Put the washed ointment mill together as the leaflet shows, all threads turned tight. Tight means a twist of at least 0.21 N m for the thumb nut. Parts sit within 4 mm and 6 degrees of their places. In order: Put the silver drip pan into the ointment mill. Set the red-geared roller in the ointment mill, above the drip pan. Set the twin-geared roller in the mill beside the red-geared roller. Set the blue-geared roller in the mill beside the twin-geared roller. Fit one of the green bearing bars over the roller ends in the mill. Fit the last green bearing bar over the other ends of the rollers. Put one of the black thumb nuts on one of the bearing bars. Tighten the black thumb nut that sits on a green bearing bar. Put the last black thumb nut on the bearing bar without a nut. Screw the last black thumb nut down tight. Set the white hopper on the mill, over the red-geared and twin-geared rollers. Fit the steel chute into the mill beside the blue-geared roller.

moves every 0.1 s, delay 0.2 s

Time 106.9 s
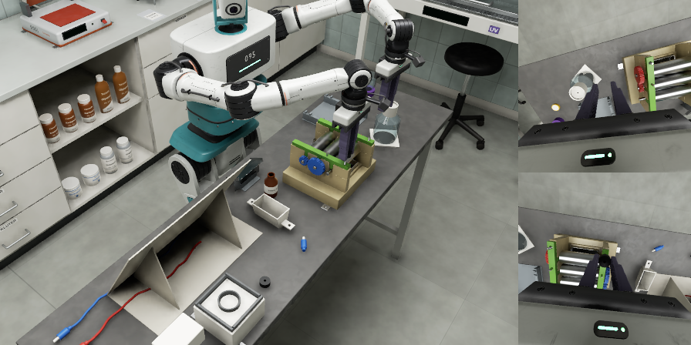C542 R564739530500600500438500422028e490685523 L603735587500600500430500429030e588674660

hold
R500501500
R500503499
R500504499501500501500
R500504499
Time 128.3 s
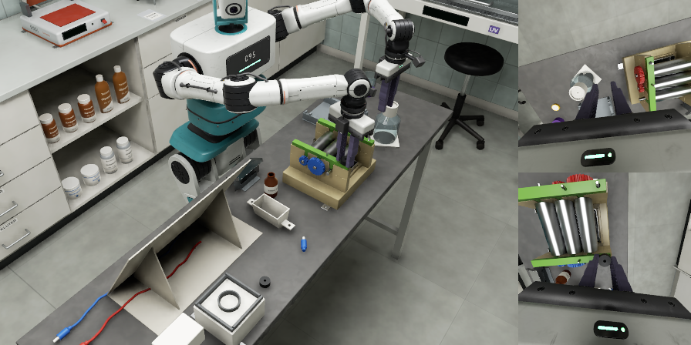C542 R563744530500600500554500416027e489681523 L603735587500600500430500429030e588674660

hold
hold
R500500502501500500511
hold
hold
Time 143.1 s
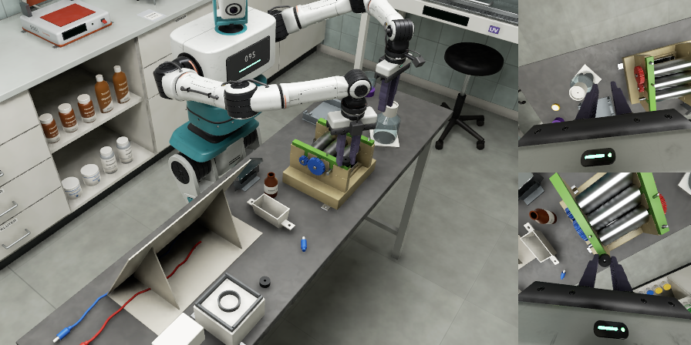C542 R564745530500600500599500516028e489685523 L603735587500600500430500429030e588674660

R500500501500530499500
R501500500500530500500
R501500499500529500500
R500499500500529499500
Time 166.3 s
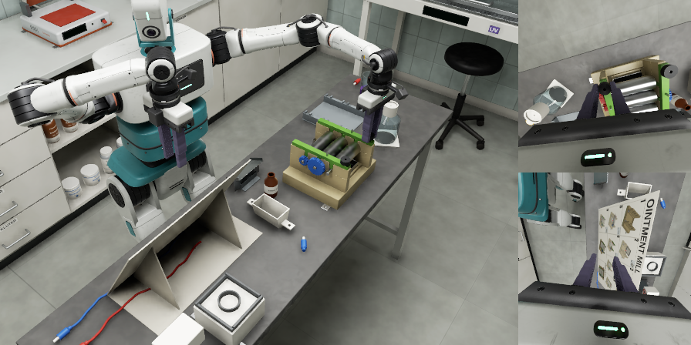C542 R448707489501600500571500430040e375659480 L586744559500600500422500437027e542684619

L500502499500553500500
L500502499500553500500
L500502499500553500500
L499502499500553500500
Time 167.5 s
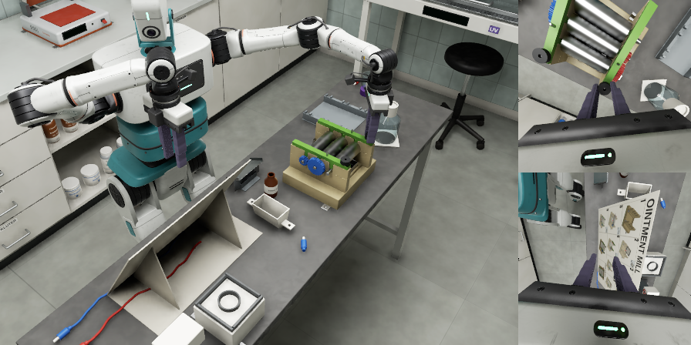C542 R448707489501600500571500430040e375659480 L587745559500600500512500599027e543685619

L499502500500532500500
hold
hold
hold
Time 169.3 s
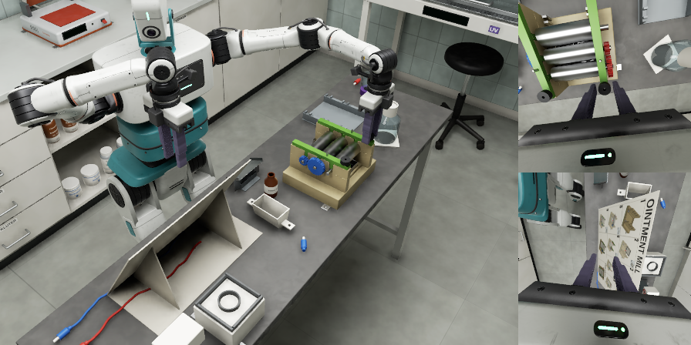C542 R448707489501600500571500430040e375659480 L587745559500600500561500580039e543687619

L500500500500453501500
L500500500500448501500
L500500500500447500500
L500500500500448500500
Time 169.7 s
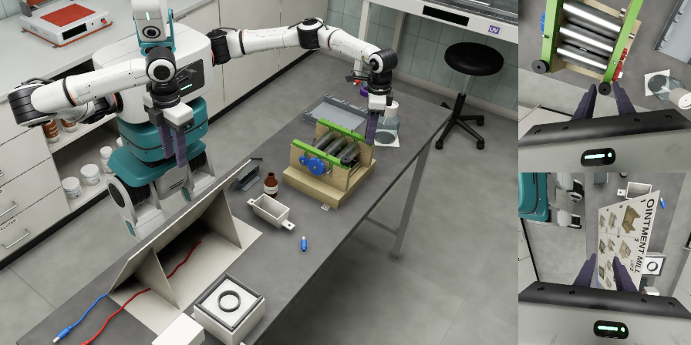C542 R448707489501600500571500430040e375659480 L586744559500600500508500600039e543686619

L500500500500448500500
L500500500500448500500e498495502
L500500500500448500500
L500500500500448500500
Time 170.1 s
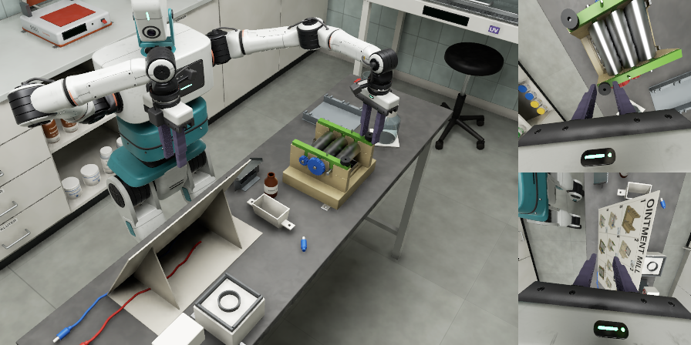C542 R448707489501600500571500430040e375659480 L586744559500600500435500576039e543686619

L500500500500448500500
L500500500500448500500
L499500500500447500500
L499500500500447500500
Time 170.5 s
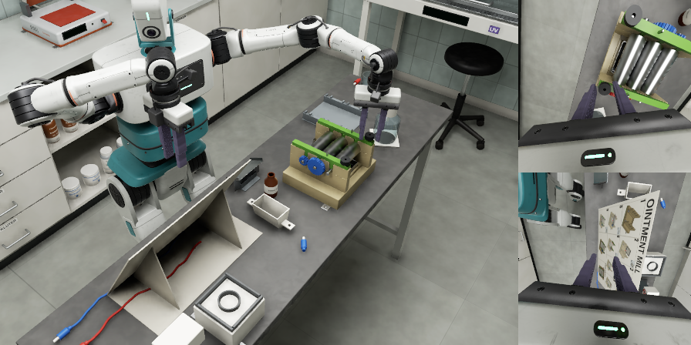C542 R448707489501600500571500430040e375659480 L586744559500600500400500508039e543685619

L500500500500448500500
L501500500500448500500
L500500500500448500500e499495500
L500500500500448499500
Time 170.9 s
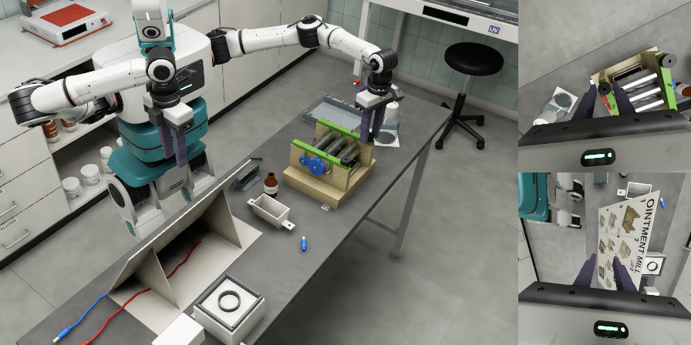C542 R448707489501600500571500430040e375659480 L586744559500600500424500434039e543684619

L500500500500448499500
L500500500500448500500
L500500500500447500500
L500500500500447500500
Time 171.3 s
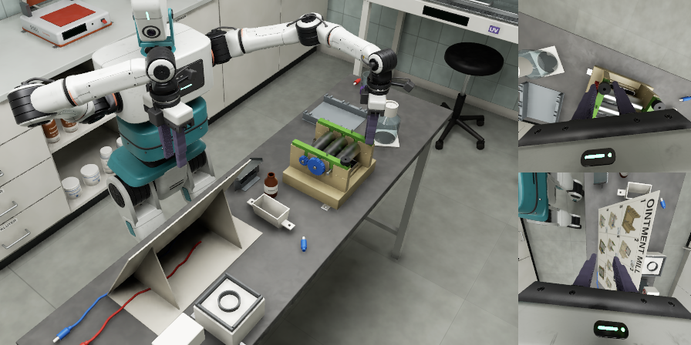C542 R448707489501600500571500430040e375659480 L586744559500600500493500400039e542683619

L500500500500448500500
L500500500500448500500e498495499
L500500500500448500500
L500499500500448500500
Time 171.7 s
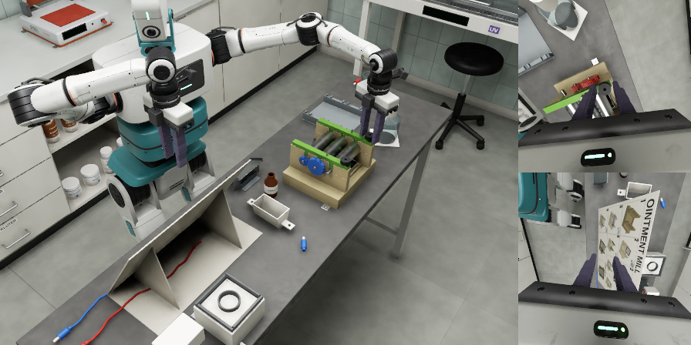C542 R448707489501600500571500430040e375659480 L586744559500600500566500425039e542682619

L500500500500448500500
L500500500500448500500
L500500500500456500500
L500500500500476500500
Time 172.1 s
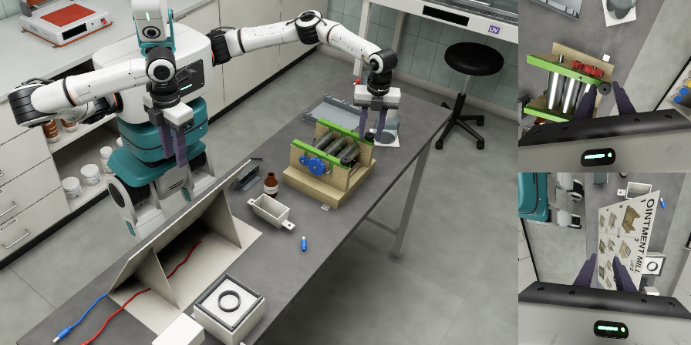C542 R448707489501600500571500430040e375659480 L586744559500600500600500493039e542681619

hold
L500500500500499500500
L500500500500500500460
hold
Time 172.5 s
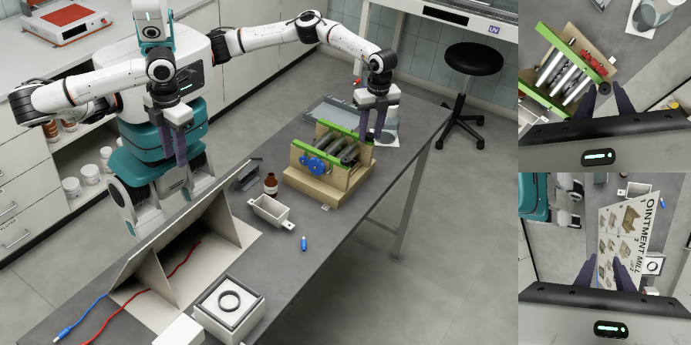C542 R448707489501600500571500430040e375659480 L586744559500600500597500525039e541680619

hold
hold
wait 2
L499500500500503500500
L499501500500510500500
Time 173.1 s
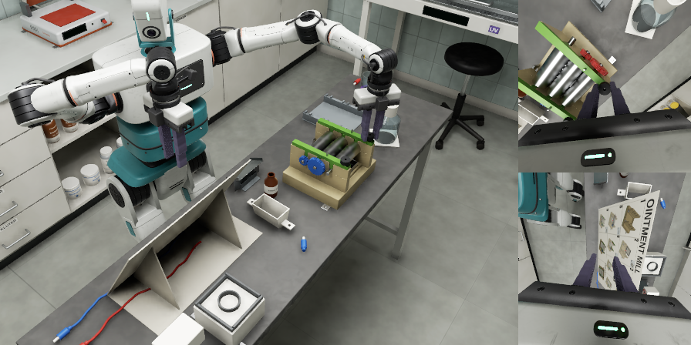C542 R448707489501600500571500430040e375659480 L586744559500600500597500525026e541680619

L499501500500521501500
L499501500500537500500
L500501500500548500500
L500501500500552501500
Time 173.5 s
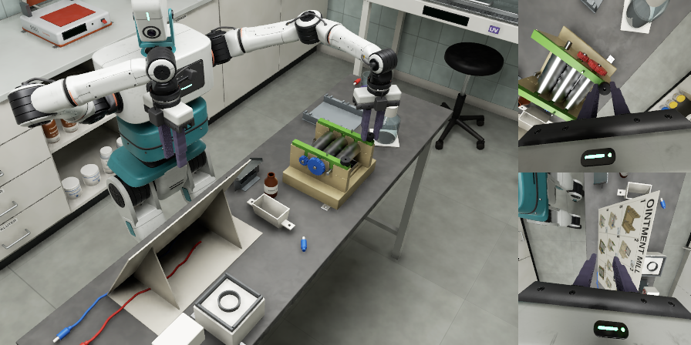C542 R448707489501600500571500430040e375659480 L586744559500600500600500509026e542681619

L500501500500553500500e500500501
L500501500500553500500
L500501500500553500500
L500501500500553500500
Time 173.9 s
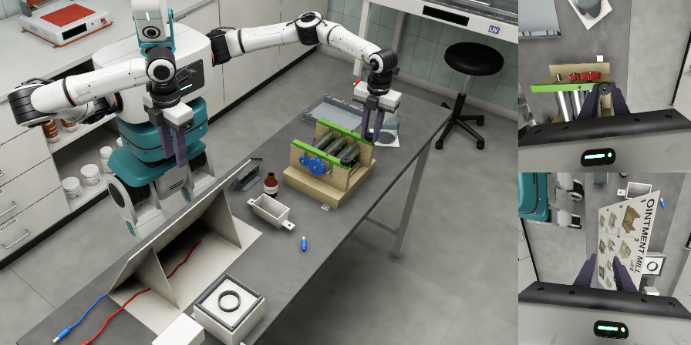C542 R448707489501600500571500430040e375659480 L586744559500600500579500438026e542682619

L500501500500553500500
L500501500500552500500
L500501500501552500500
L500501500500553500500
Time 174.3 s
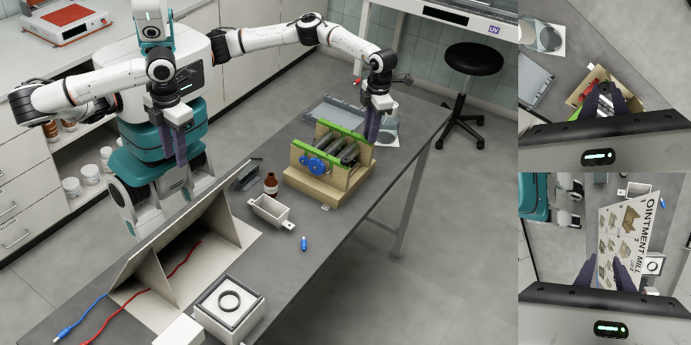C542 R448707489501600500571500430040e375659480 L586744559500600500511500401026e542683619

L500501500500553500500
L500501500500553500500e500499499
L500500500500553500500
L500500500500553500500
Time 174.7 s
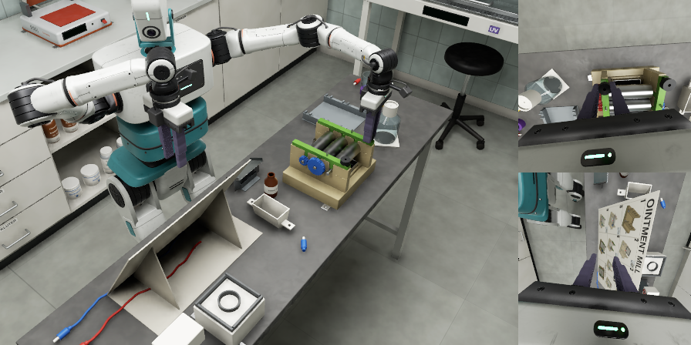C542 R448707489501600500571500430040e375659480 L586744559500600500437500422026e543684619

L500500500500552500500
L500500500500552500500
L500500500500553500500
L499500500500553500500
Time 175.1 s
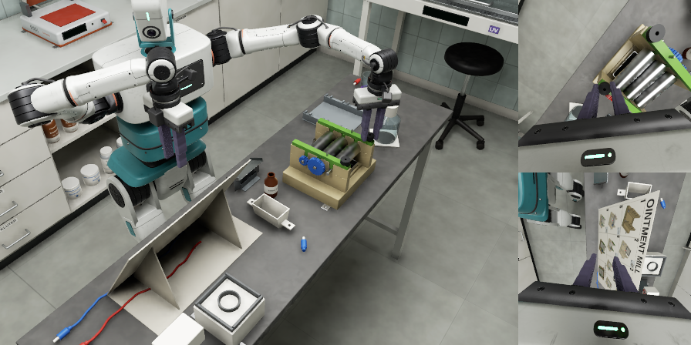C542 R448707489501600500571500430040e375659480 L586745559500600500400500490026e543685619

L499500500500553500500
L499500500500553500500
L499500500500553500500
L499500500500552500500e500499501
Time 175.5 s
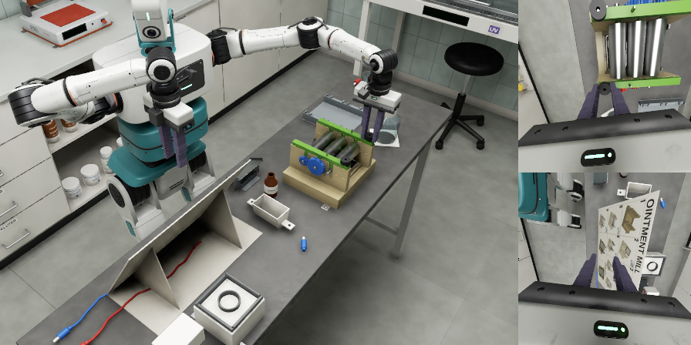C542 R448707489501600500571500430040e375659480 L586745559500600500423500564026e543686619

L499500500500552500500
L499500500500553500500
L499500500500553501500
L499500500500553501500
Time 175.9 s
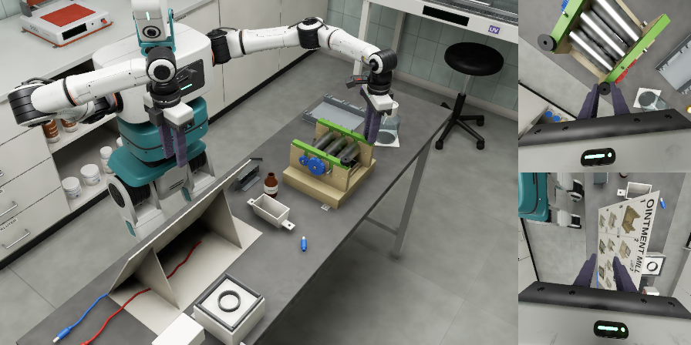C542 R448707489501600500571500430040e375659480 L586745559501600500492500600026e543686619

L499500500500545500500
L499500500500524500500
L499500500500507500500
hold
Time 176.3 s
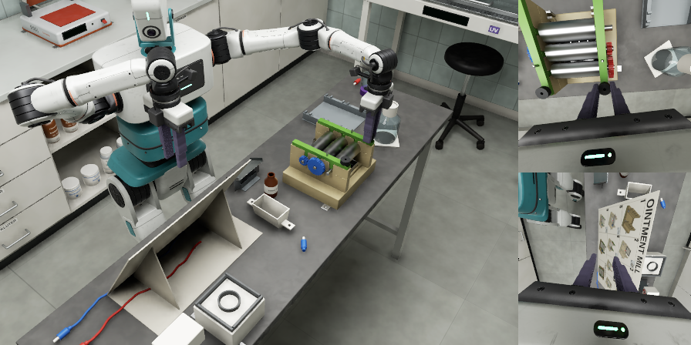C542 R448707489501600500571500430040e375659480 L586745559500600500562500578026e543687619

hold
L499500500500500500513
hold
hold
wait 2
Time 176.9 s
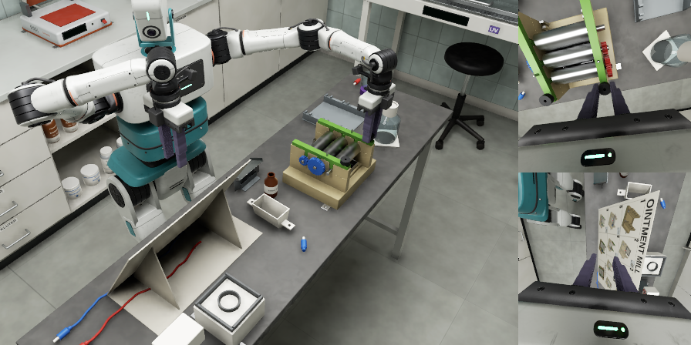C542 R448707489501600500571500430040e375659480 L586745559500600500567500574026e543687620

L501500500500499500500
L501500500500491500500
L500500500500471500500
L500500500500453500500e499496500
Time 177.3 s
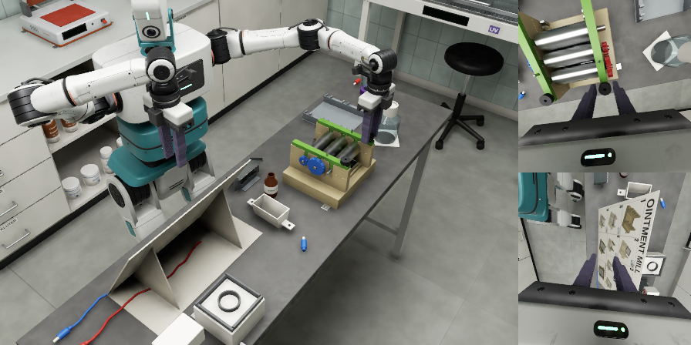C542 R448707489501600500571500430040e375659480 L586745559500600500566500575039e543687619

L500500500500446500500
L500499500500446500500
L500500500500446500500
L500500500500446500500
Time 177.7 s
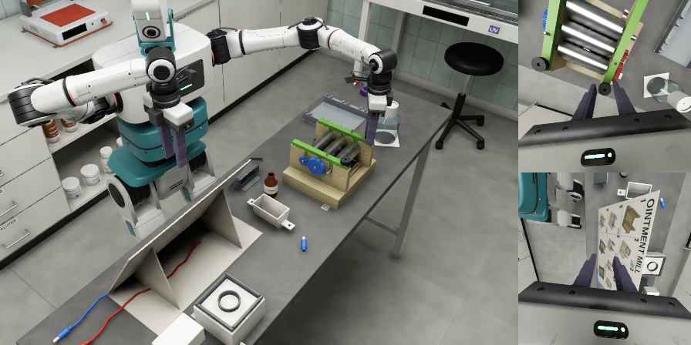C542 R448707489501600500571500430040e375659480 L586745559500600500503500600039e543686619

L500500500499446500500
L500500500499446500500
L500500500500446500500e499496500
L500500500500446500500
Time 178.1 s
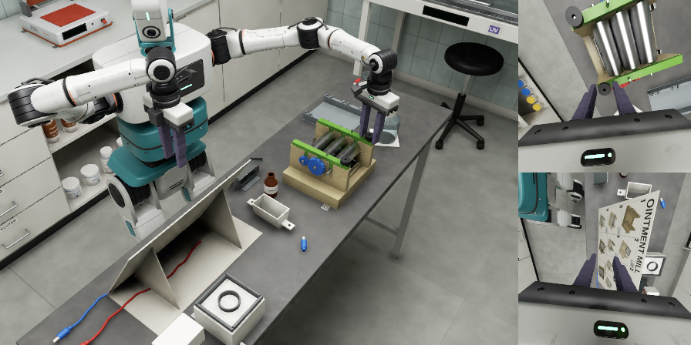C542 R448707489501600500571500430040e375659480 L586745559500600500430500571039e543686619

L500500500500446500500
L500500500500446500500
L500500500500446500500
L500500500500446500500
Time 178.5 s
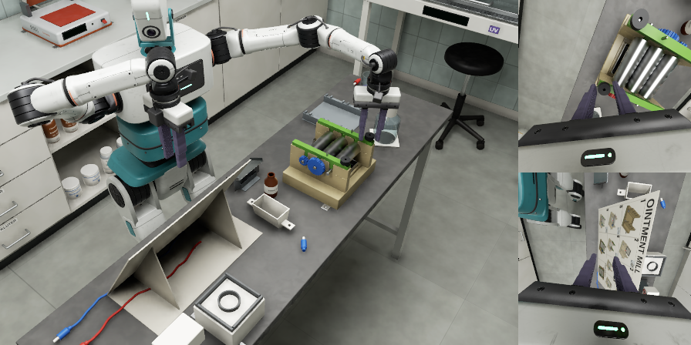C542 R448707489501600500571500430040e375659480 L586745559500600500400500498039e543685619

L500500500500446500500e498494500
L500500500500446500500
L500500500500446500500
L500500500500446500500
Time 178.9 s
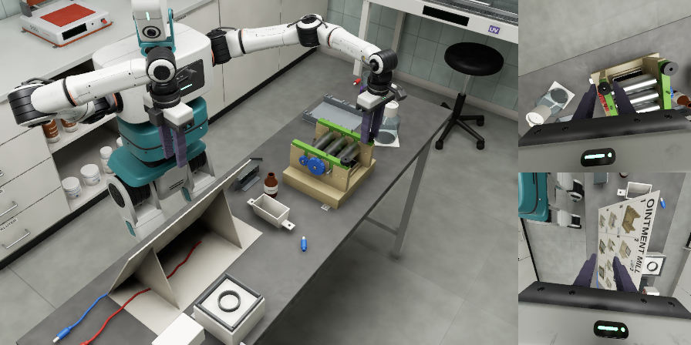C542 R448707489501600500571500430040e375659480 L586745559500600500433500426039e542684619

L500500500500446500500
L500500500500446500500
L500500500500446500500
L500500500500446500500
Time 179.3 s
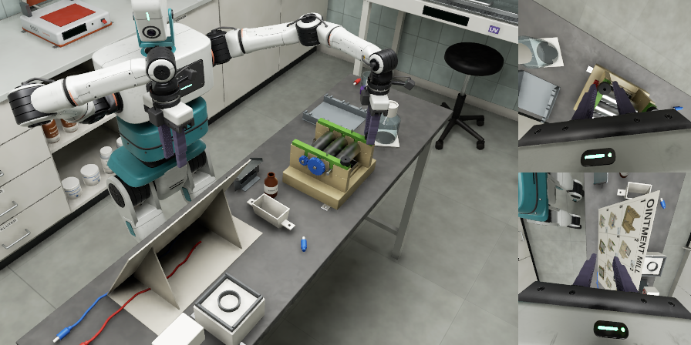C542 R448707489501600500571500430040e375659480 L586745559500600500508500400039e542683619

L500500500500446500500
L500500500500446500500
L500500500500446500500e499494498
L500500500500446500500
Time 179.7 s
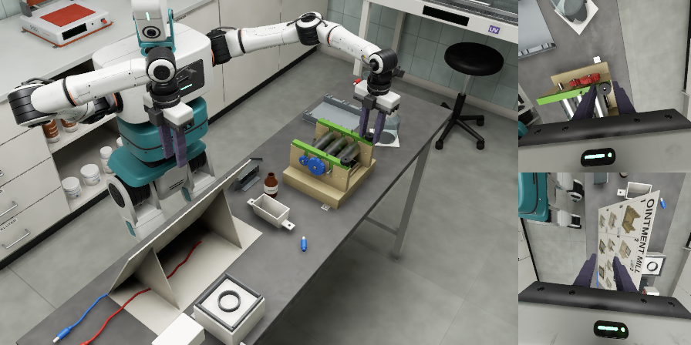C542 R448707489501600500571500430040e375659480 L586745559500600500578500437039e542682619

L500499500500446500500
L500500500500455500500
L500500499500475500500
hold
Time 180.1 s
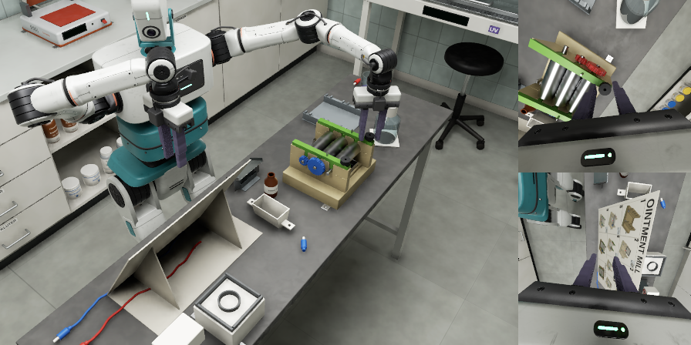C542 R448707489501600500571500430040e375659480 L586745559500600500599500512039e541680619

hold
L500500501500500500461
hold
hold
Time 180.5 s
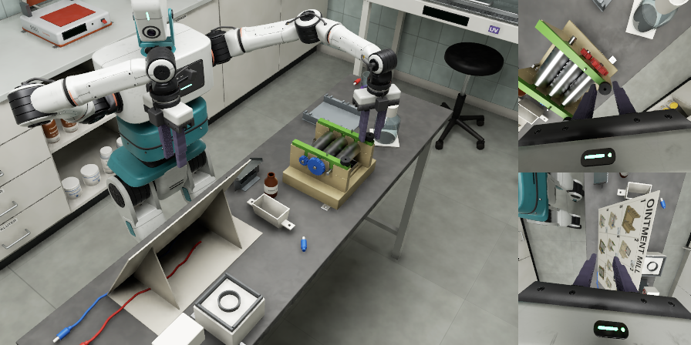C542 R448707489501600500571500430040e375659480 L586745558500600500597500525039e541680619

hold
hold
hold
L500500499500504500500
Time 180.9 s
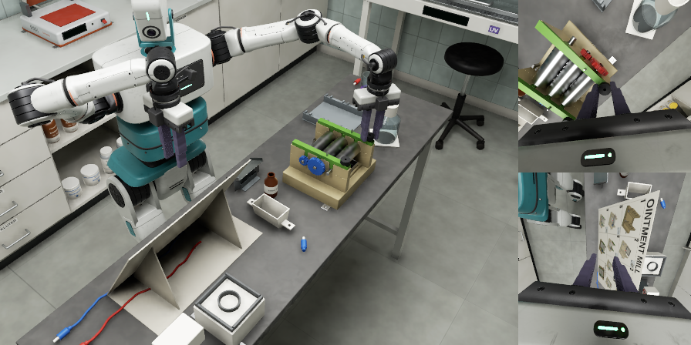C542 R448707489501600500571500430040e375659480 L586745559500600500597500526027e541680619

L500501499500511500500
L500501500500521500500
L500501500500536500500
L499501500500548500500
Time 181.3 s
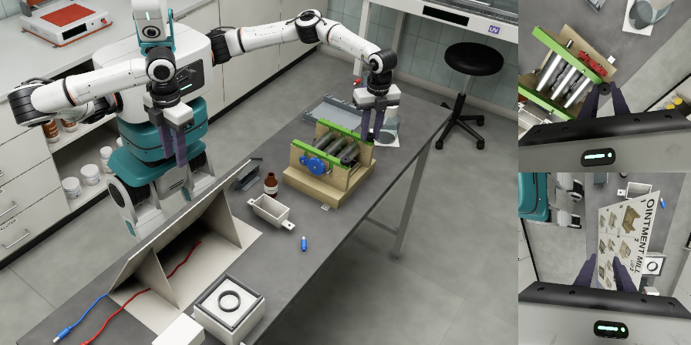C542 R448707489501600500571500430040e375659480 L586745559501600500599499514027e541680619

L499501500500552500500
L499501499501553500500
L499501499501553500500
L499501500500553500500
